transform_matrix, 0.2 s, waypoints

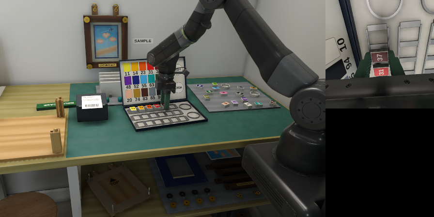R 603 272 825, 0 0 -100, -99 -11 0, 33. Base. Camera -512 598 1382, 86 -25 -45, -25 -97 5
matrix: 0.108 -0.994 0.000 0.603 -0.994 -0.108 -0.001 0.272 0.001 0.001 -1.000 0.825; gripper: 0.033
base: 0.000 0.000 0.000

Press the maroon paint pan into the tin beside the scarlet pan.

matrix: 0.108 -0.994 -0.002 0.603 -0.994 -0.108 0.000 0.272 -0.001 0.002 -1.000 0.824; gripper: 0.043
